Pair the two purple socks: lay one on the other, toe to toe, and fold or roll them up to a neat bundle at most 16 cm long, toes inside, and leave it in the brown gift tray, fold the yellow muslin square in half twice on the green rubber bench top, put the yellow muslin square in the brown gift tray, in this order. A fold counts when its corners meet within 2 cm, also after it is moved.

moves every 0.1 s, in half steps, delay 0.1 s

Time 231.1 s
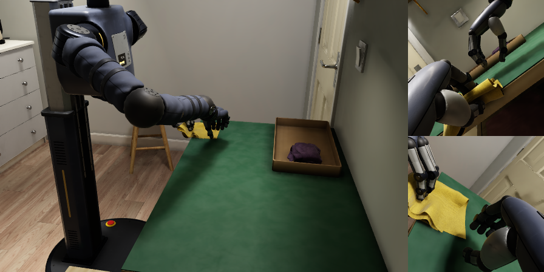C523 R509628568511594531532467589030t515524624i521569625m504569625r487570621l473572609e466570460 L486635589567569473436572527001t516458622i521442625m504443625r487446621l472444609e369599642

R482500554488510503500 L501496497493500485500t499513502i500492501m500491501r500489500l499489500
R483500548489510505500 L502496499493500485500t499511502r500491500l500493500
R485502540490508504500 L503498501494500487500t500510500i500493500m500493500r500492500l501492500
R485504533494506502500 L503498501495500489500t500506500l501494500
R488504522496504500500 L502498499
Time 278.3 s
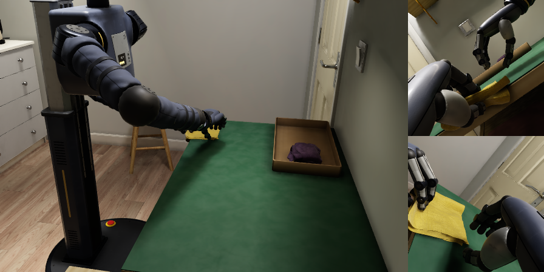C523 R507628566518586547531449580030t515524624i521569625m504569625r487570621l473572609e462570456 L487637588573561470444579524002t516460623i521443625m504444624r487448622l472447609e371602642

hold
Li500511497
hold
Lt501485494i499511496
Lm501504499l500501500
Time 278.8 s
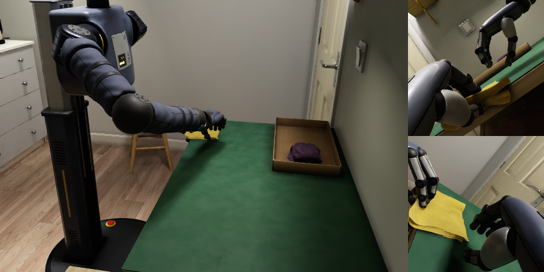C523 R507628565518586547531450581030t515524625i521569625m504569625r487570621l473572609e460572455 L487636588573561470444579524002t516460624i522444626m504444625r487448622l472447609e371602642

hold
L497502502
L491500501
L489500502
L489498502
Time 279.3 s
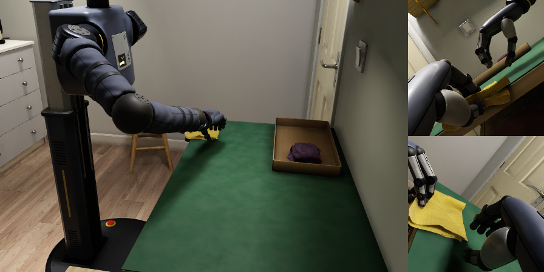C523 R507628565518586547531450581030t515524625i521569625m504569625r487570621l473572609e460572455 L486636588573561470444579524001t515460624i521443626m504445625r487449622l472448609e371601642

R500500500 L489498502
L489496502
L493496500499500498500t501488496i500508497m500503499r500500499l500499500
L499494498498500497500t500497499i500503499m500500499r500496500l500495500
L503494498497500495500t500506501i500496500m500494500r501493499l500490500
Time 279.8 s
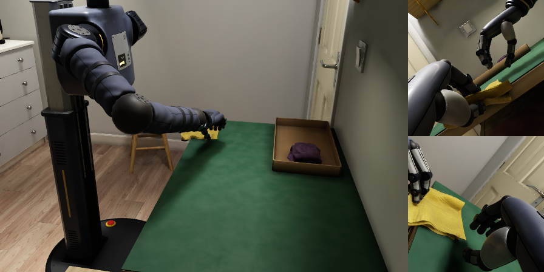C523 R507628565518586547531450581030t515524625i521569625m504569625r487570621l473572609e460572455 L484636588573561470444579524000t516460624i521444626m504445625r487448622l472447609e369599643

L504496500497500495500t499505501i500498500m500497500r501494500l500494500
L502498499500500496500t499512501i500491500m500492501r500491500l501492500
L502498499500500496500t500504500i500497500m500498500r500496500l500497500
L503498498498500497500t500507500i500492500m500493500r500492500l500492500
L504500500498500497500t500501500i500498500m500499500r500498500l500497500
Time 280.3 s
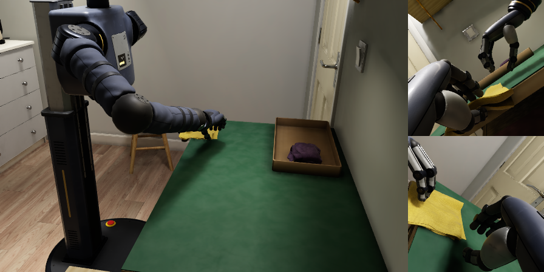C523 R507628565518586547531450581030t515524625i521569625m504569625r487570621l473572609e460572455 L484635588576557469448582522016t515469624i521438625m504438625r488438621l472436609e369600643

L504500500498500497500t500507500i500493500m500493500r500493500l500492500
L504502500498500497500t500502500i500499500m500498500r500498500l500498500
L504502500500500496500t500507500i500494500m500493500r500493500l500493500
L504504500500500496500t500502500i500499500m500498500r500498500l500498500
L506502498t500505500i500495500m500495500r500495500l500495500
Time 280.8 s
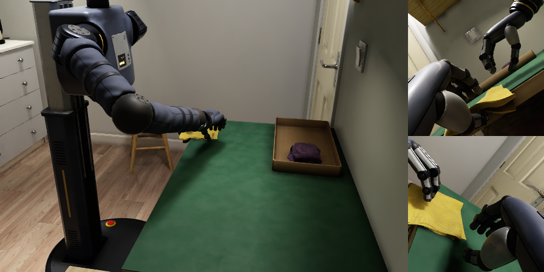C523 R507628565518586547531450581030t515524625i521569625m504569625r487570621l473572609e460572455 L486635588578554468451584521031t515476624i521431625m504430625r488429622l472427609e371601642

L508502497
L512500497
L517500496
L512500497
hold
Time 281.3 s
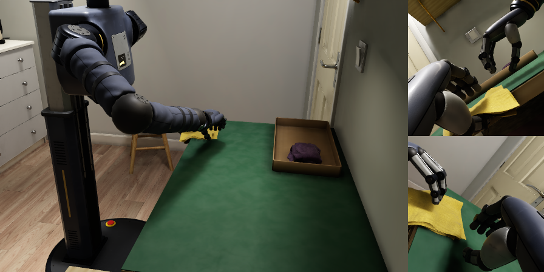C523 R507628565518586547531450581030t515524625i521569625m504569625r487570621l473572609e460572455 L489635587578553468451585521038t514480624i521427625m504426625r488426622l472424609e373604642

hold
Lt501499500i500501500m500501500r500501500l500501500
L501498502
Lt500495500i500505500m500505500r500505500l500505500
L498496501i500502500m500501500r500506500l500506500
L496496500t500498500i500502500m500501500r500501500l500501500
Lt500497500i500502500m500501500r500505500l500505500
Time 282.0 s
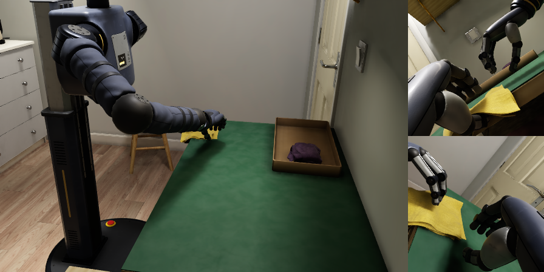C523 R507628565518586547531450581030t515524625i521569625m504569625r487570621l473572609e460572455 L489635587578553468451585521031t515476624i521430625m504430625r488430622l472429609e373604642

Lt501491498i500506499m500503499r500505500
Lt500498500i500501500m500501500r500503500l501502500
Lt500502500m500501500r500497500l501497500
hold
hold
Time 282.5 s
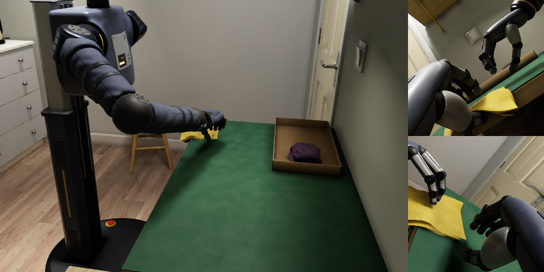C523 R507628565518586547531450581030t515524625i521569625m504569625r487570621l473572609e460572455 L489635587578553468451585521026t515472624i521433625m504431625r488434622l473431609e373604642

hold
R488496519504502500500
R486498519502508499500e569406530
R488500510499512498500e563408531
R489504505499514498500e539446527
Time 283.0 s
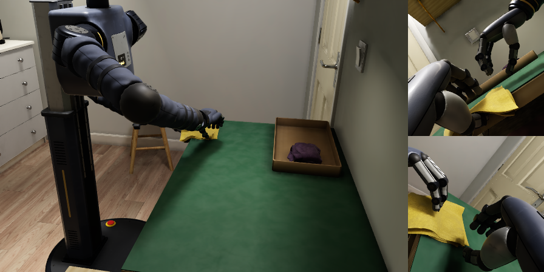C523 R505628567519585549532448579030t515524625i521569625m504569625r487570621l473572609e467563458 L489634587578553468451585521028t515474624i521432625m504431625r488431622l473429609e373603642

R483504511502512499500
R480502517503514498500
R470502531505520497500
R466504536503522498500
R470506531502520499500 L499500503
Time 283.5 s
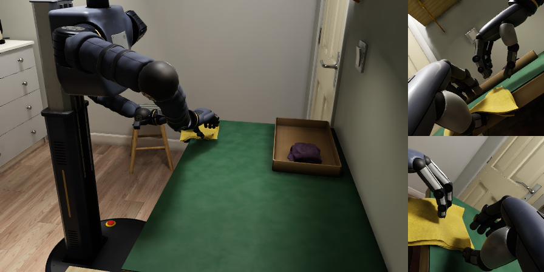C523 R501628571528584547543446572030t515524625i521569625m504569625r487570621l473572609e475555466 L489635587578553468451585521028t515474624i521432625m504431625r488431622l473429609e373603642

R480506520503514498500e506534520
R490506511e492536503
R499510506502502499500e491528496
R502516503e496520500
R499516503e497516502
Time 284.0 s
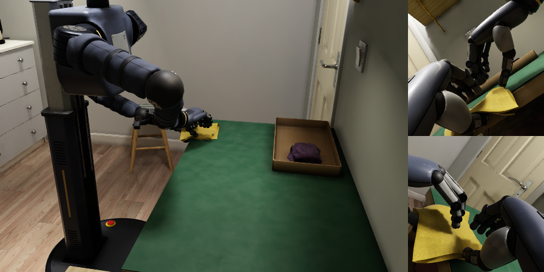C523 R496630576534583545550444566030t515524625i521569625m504569625r487570621l473572609e477562470 L489635587578553468451585521028t515474624i521432625m504431625r488431622l473429609e373603642

Re498508501
R501504502
R504502507t501498500
R508502512
R507502515
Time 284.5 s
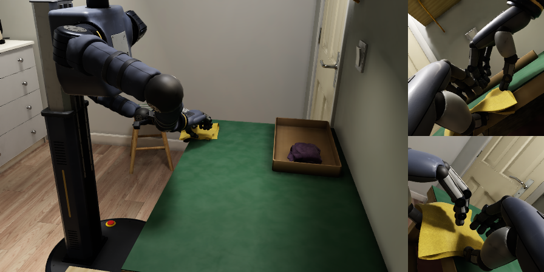C523 R497632577534583545550444566029t514526624i521569625m504569625r487570621l473572609e477564471 L489635587578553468451585521028t515474624i521432625m504431625r488431622l473429609e373603642

R506502513t501497500
R506502513
R505502511
R503502508t501497501
R500498504
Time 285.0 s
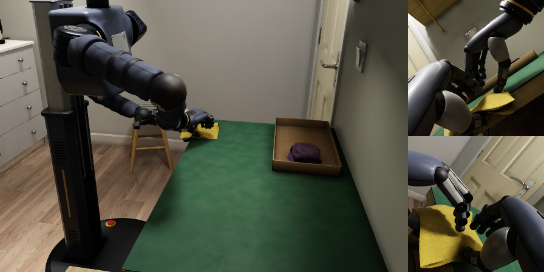C523 R498632580534583545550444566030t515525624i521569625m504569625r487570621l473572609e479564474 L489635587578553468451585521028t515474624i521432625m504431625r488431622l473429609e373603642

R500484500
R500476496
R501482490498498501500t500501500
R504492481498492501500
R512498466497486502500t499502500
